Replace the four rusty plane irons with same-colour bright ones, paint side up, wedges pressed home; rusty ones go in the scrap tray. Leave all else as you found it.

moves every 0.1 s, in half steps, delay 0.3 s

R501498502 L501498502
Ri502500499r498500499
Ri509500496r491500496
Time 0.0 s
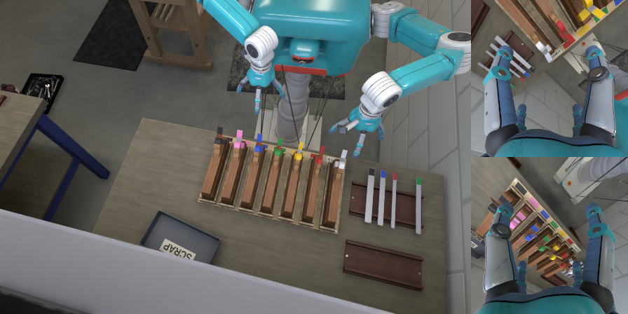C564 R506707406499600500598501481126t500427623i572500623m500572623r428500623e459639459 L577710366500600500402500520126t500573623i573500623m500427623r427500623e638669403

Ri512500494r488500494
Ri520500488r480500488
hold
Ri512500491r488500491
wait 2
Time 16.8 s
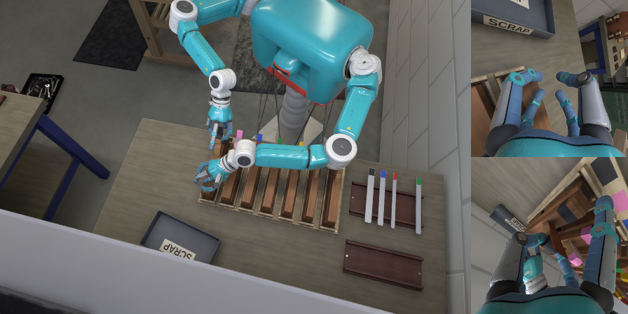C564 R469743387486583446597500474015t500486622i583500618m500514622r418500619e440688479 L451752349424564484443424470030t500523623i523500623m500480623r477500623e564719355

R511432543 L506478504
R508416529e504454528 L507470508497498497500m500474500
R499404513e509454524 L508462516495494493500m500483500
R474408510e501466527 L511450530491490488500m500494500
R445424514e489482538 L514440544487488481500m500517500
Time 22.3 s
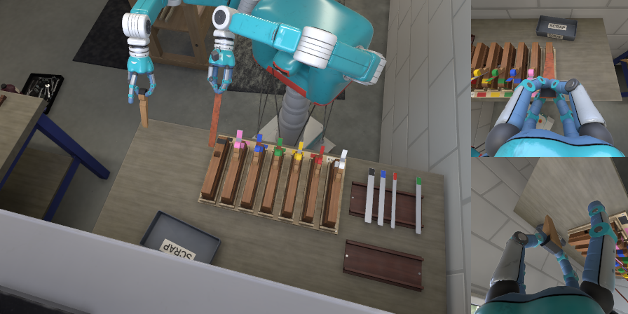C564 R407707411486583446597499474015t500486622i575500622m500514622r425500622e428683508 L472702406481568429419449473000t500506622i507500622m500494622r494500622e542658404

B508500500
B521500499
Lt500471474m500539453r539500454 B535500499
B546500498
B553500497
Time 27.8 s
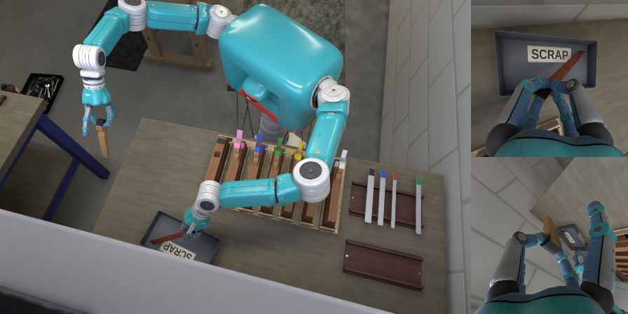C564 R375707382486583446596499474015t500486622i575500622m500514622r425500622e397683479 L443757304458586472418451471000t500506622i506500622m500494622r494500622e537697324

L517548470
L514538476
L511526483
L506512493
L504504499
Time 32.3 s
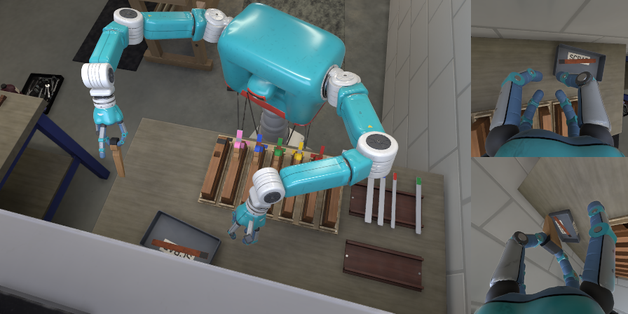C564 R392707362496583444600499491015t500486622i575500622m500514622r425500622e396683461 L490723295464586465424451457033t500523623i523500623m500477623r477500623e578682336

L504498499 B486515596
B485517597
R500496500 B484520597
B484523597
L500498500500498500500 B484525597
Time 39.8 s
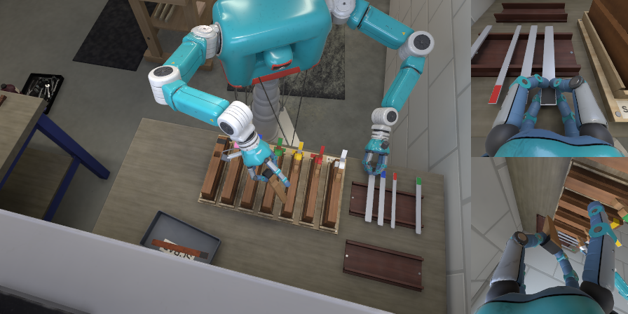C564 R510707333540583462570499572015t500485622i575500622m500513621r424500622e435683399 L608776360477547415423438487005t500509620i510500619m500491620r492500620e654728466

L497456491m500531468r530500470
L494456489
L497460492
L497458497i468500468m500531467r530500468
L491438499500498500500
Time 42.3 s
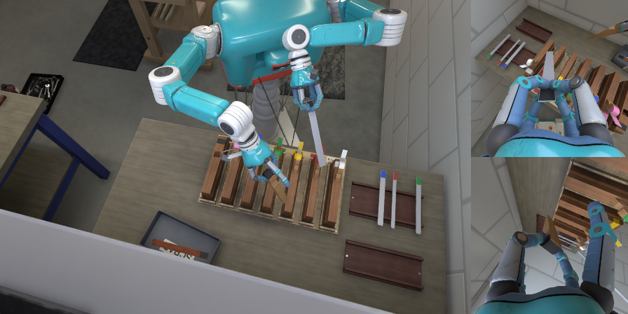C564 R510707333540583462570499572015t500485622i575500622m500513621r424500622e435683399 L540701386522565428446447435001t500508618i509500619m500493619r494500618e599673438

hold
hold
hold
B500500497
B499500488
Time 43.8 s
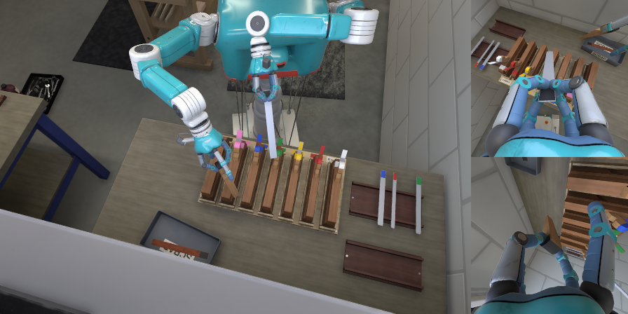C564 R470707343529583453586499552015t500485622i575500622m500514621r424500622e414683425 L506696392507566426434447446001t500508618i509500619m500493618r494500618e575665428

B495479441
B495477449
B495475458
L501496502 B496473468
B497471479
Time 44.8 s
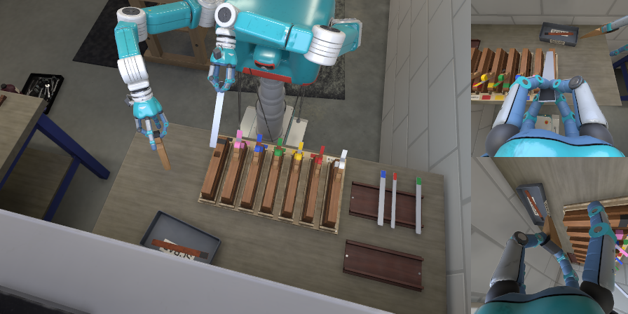C564 R424707369511583446598499519015t500485622i575500622m500514621r424500622e399683466 L474696403482567428419448472001t500508618i509500619m500493618r494500618e551665413

hold
hold
hold
hold
R502498499
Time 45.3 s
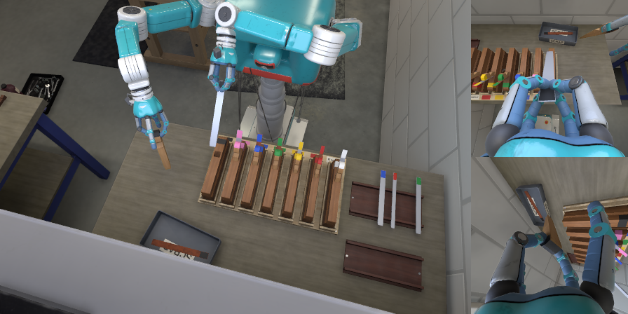C564 R423707370511583446598499518015t500485622i575500622m500514621r424500622e399683467 L474696404481567428419448473001t500508618i509500619m500493618r494500618e550665414

R501496502 L501502504500500500500 B500500500
L501512508502500499500
L499530520505502496500
R506498498 L499552520510502492500
R507500491500498500500 L501570519514502491500
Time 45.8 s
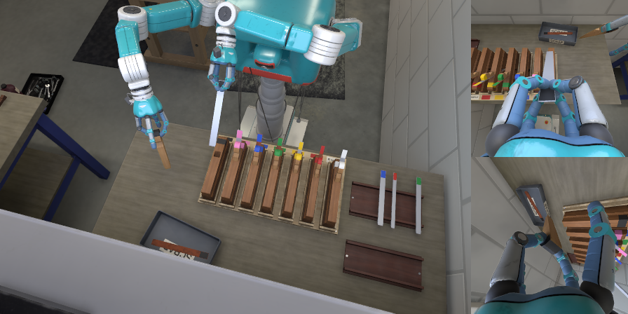C564 R422707372510583446598499517015t500485622i575500622m500514621r424500622e399683469 L473697404480567428419448473001t500508618i509500619m500493619r494500618e550665414

L500572528514504491500
R501494508 L499562532512504491500
R497496510 L496544523508502493500
R497498503500502500500 L495526510505502496500
R497498503 L496514501
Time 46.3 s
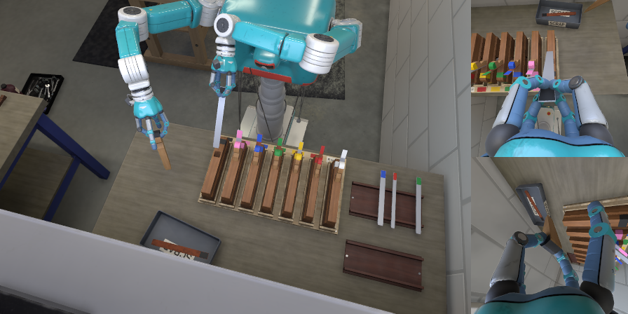C564 R424707370511583446598499519015t500485622i575500622m500514621r424500622e400683467 L473713410484575436415457470001t500508618i509500619m500493619r494500618e546673411

L499506498
L501502497
R501496502 L501500497
hold
L501498502
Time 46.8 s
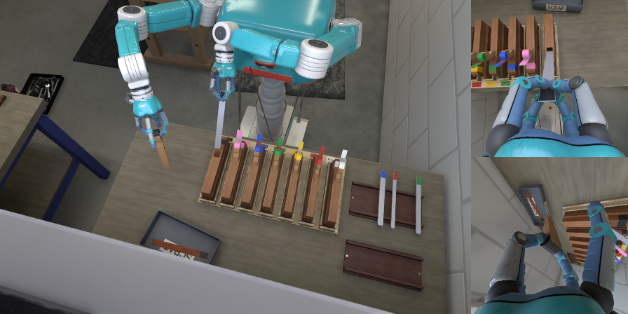C564 R423707371511583445598499518015t500485622i575500622m500514621r424500622e399683467 L472720411486578439414460469001t500508618i509500619m500493619r494500618e545675410

hold
hold
L500498500
L497500499501500497500
L499504496
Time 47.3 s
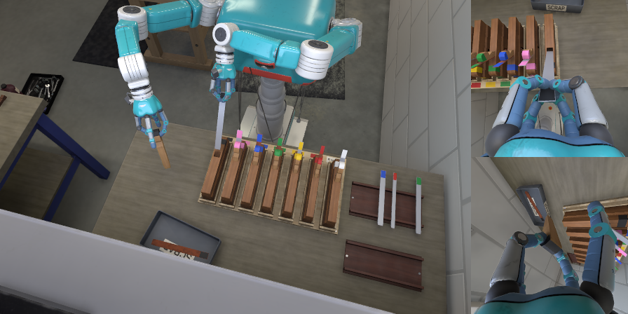C564 R423707371511583445598499518015t500485622i575500622m500514621r424500622e399683467 L472720411486578439414460469001t500508618i509500619m500493619r494500618e545675410

L497510492
L497518486
L495526481
L493538470
L492550462
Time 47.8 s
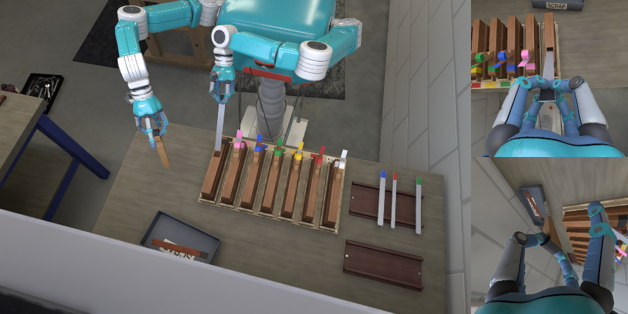C564 R423707371511583445598499518015t500485622i575500622m500514621r424500622e399683467 L472722409487578439413461469001t500508618i509500619m500493619r494500618e544677410

L491556459
L489552459
L492544467
L495534474
L496524482
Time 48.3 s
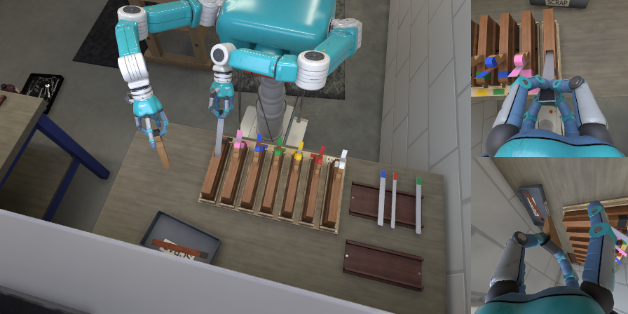C564 R423707370511583445598499518015t500485622i575500622m500514621r424500622e399683467 L470734401487579439413461469001t500508618i509500619m500493619r494500618e544684406

L498516488
hold
L500498500498500501500
hold
hold
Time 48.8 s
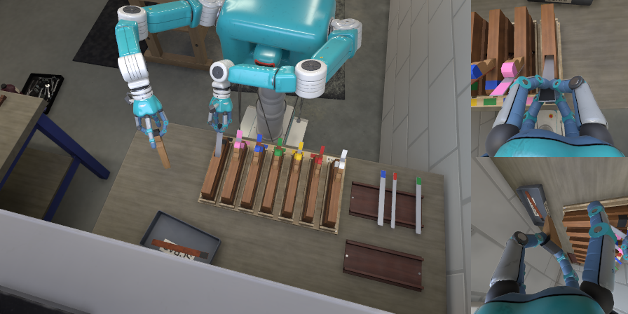C564 R423707370511583445598499518015t500485622i575500622m500514621r424500622e399683467 L468743393487579440413461469001t500508618i509500619m500493619r494500618e544690404

L501498502t500478481m500530468r530500469
Lt500485489i476500480m500523480r522500481
Lt500501500i496500497m500503497r502500498
L501494504t500514504i513500504m500486504r485500505
L503486509t500516505i516500505m500482505r482500506
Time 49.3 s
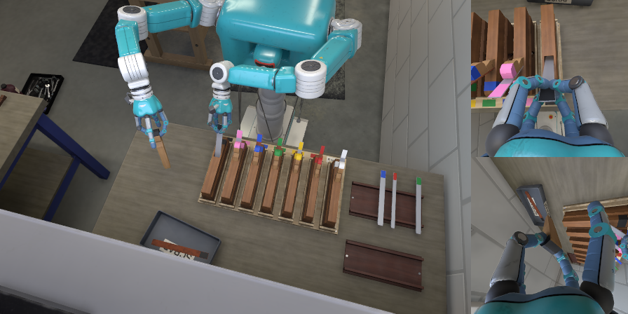C564 R423707370511583445598499518015t500485622i575500622m500514621r424500622e399683467 L468744393486578439413461469001t500508618i509500619m500493618r494500618e543690404

R503498503 L505476519t500516504i518500505m500481505r480500505
R511500507500502500500 L508462529t500507501i509500502m500491502r491500502
R523504515500506500500 L509450531501502504500t500501500i502500500m500498500r497500500
R544510526500512500500 L514440510506504511500i499500500m500501500r501500500
R564516536500516500500 L520436478511508517500
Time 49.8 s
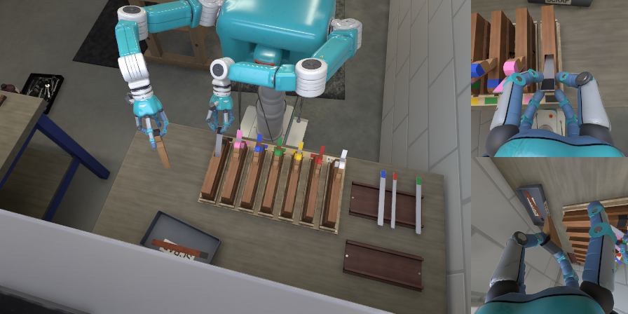C564 R423707371511583445598499518015t500485622i575500622m500514621r424500622e399683467 L468740396486578439413461469034t500524623i523500623m500477623r477500623e544689405

R579522541498520501500 L532458441514510520500t500499500
R585524545498522501500 L540484417514510520500
R588526548500524500500e519476493 L543498408512510521500
R589526550500524500500 L542500406512512521500
R589524550500524500500 L543502408512512521500
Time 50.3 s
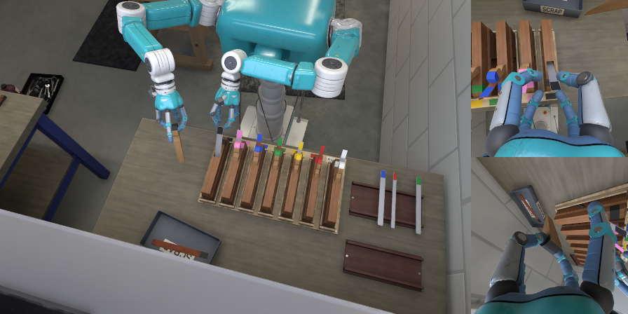C564 R438712379503583444600500504015t500485622i575500622m500514621r424500622e399681470 L474728390473580447417452471034t500523623i524500623m500476623r476500623e555684400

R588524548500524500500 L542506406513512523500
R582522544500522500500 L542514406515512524500
R570520540500520500500 L543520409516512526500
R552514530500514500500 L541528410514512527500
R532508518502508499500 L539534415514512527500
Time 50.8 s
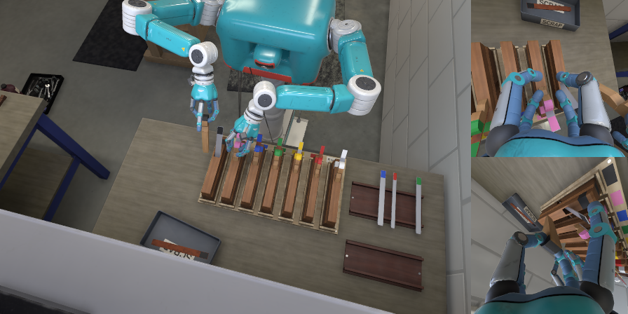C564 R461720392490582444599500483015t500485622i575500622m500514621r424500622e406675465 L484729365451578461425440473033t500523623i523500623m500476623r476500623e580694390

R513506506502504499500 L534538426513512525500
R502506499 L530538436513512523500
R499504496 L520528456509508518500
R499502496 L512516474506506511500
hold
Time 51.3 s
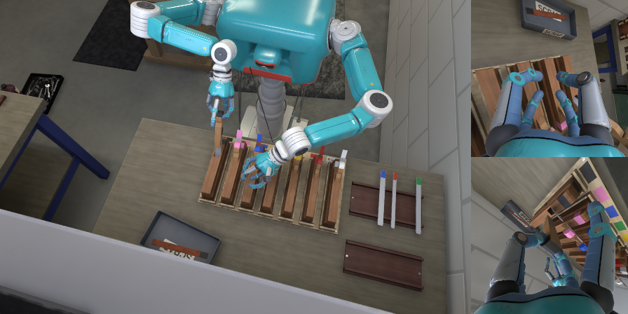C564 R471724396485582445596500474015t500485622i575500622m500514621r424500622e414673458 L494740340429567480439427470033t500523623i523500623m500476623r476500623e594714388

L500500500
hold
R501498502
hold
R501502504498500501500
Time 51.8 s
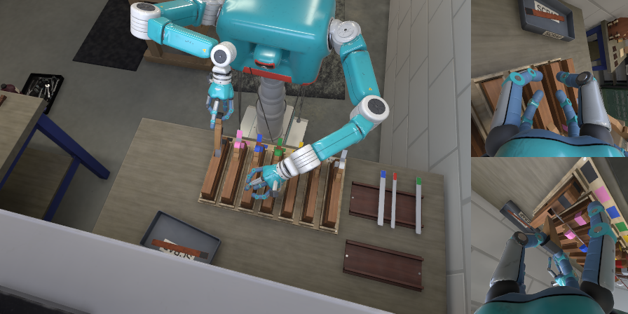C564 R471725396485583445596500474015t500485622i575500622m500514621r424500622e414674458 L495742337425564484442425470033t500523623i523500623m500476623r476500623e593718388

R500506506
R500510506499498503500e499496503
R500514506497496503500
R502516506
R498518501498498501500
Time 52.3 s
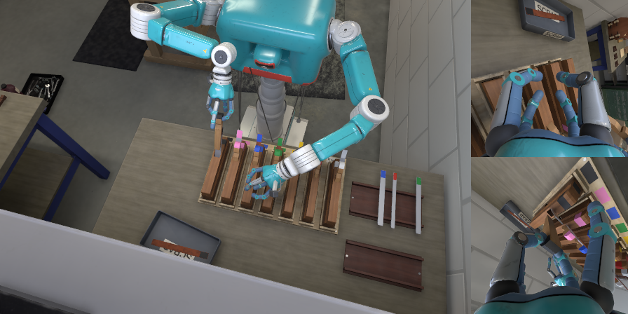C564 R470726396485582445597500474015t500485622i575500622m500514621r424500622e414674458 L495742337425564484442425470033t500523623i523500623m500476623r476500623e593718388

R498518494
R498518488
R497520486
R496522484
R494530477
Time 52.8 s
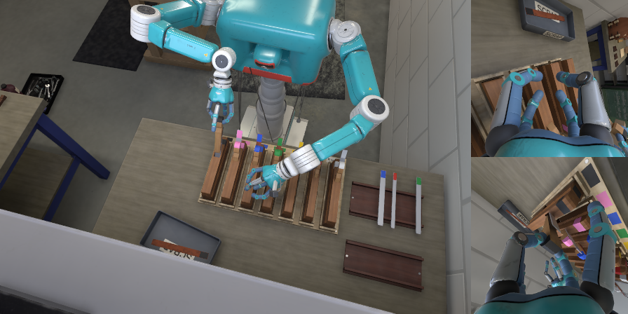C564 R470732395485581443597501476015t500485622i575500622m500514621r424500622e414676457 L495742337425564484442425470033t500523623i523500623m500476623r476500623e593717388

R492538471
R493544469
R493544469
R493532475
R496524482
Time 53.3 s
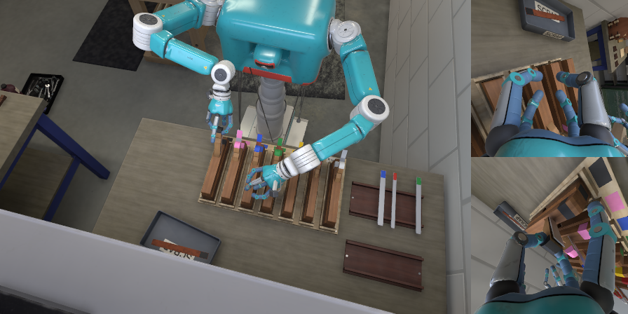C564 R468740389485581443597501476015t500485622i575500622m500514621r424500622e414681454 L495742337425564484442425470033t500523623i523500623m500476623r476500623e593717388

R497516486498500501500
R498514488
R496514489
R496516489
hold
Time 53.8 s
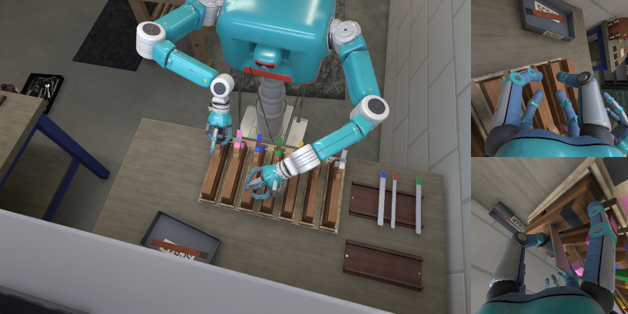C564 R467748383485580443597501476015t500485622i575500622m500513621r424500622e415688450 L495742337425564484442425470033t500523623i523500623m500476623r476500623e593717388

R497516491t500532474m500461463
hold
hold
R497508497
R499502503
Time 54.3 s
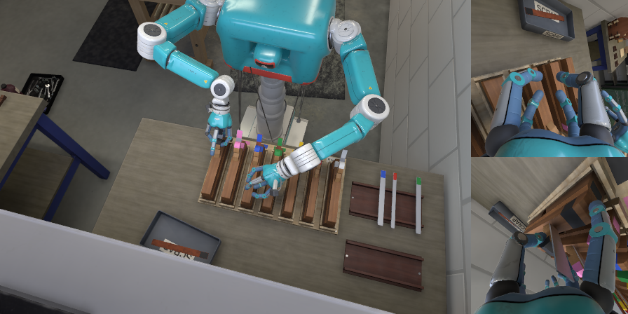C564 R467748382485580442597501476015t500485622i577500621m500513620r424500622e415688450 L496742337425564484442425470033t500523623i523500623m500476623r476500623e593718388

R500496506
R502492510
R502492510
hold
Rm500461461
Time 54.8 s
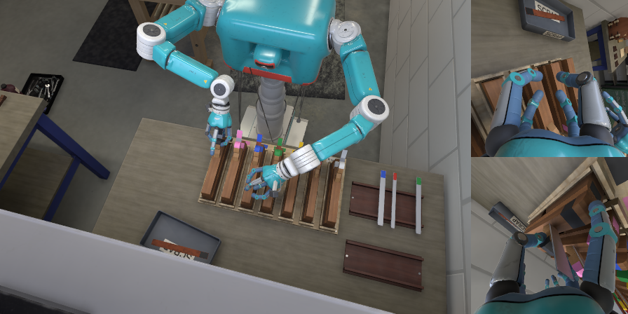C564 R467748383485581443597501476015t500485622i576500622m500513621r424500622e415688450 L495742337425564484442425470033t500523623i523500623m500476623r476500623e593718388

hold
Rt500526482m500467473 L500496504
R501494502t500510495m500487493 L488502507
R501496502t500499500i501500500m500500501 L476506509
Rt500498500i501500500m500502500 L470510511500498500500
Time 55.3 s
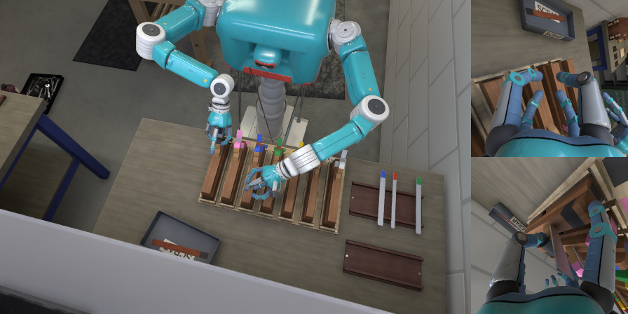C564 R467748383485581443597501476015t500485622i576500622m500513621r424500622e415688451 L495742337425564484442425470033t500523623i523500623m500476623r476500623e593717388

Rt500497500i499500500m500503500 L472508510
R500498500t500497499i499500500m500503499 L483504506
R501496502t500494500i509500495m500508501r490500495
R502488506502500499500i512500493r488500494e503486503 L499498503
R502476510i512500493r488500493e500484506
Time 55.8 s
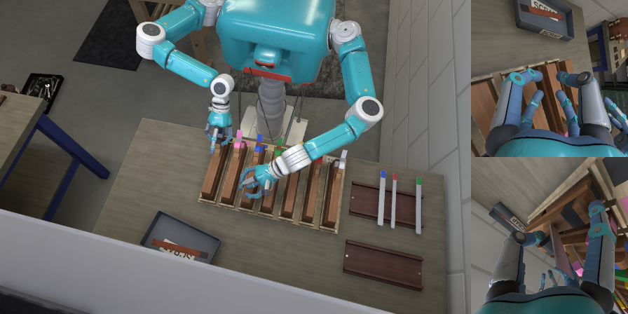C564 R467748383485581443597501476022t500481623i576500622m500516622r424500622e415688451 L489745339425564483442425469033t500523623i523500623m500476623r476500623e589718388

R504460516501500497500i511500492r489500492e496478512
R508452521503502497500i509500493r491500493
R525450516503502497500i507500494m500501500r492500494
R545462507503500497500i505500496 L503496501
R569476492502500499500
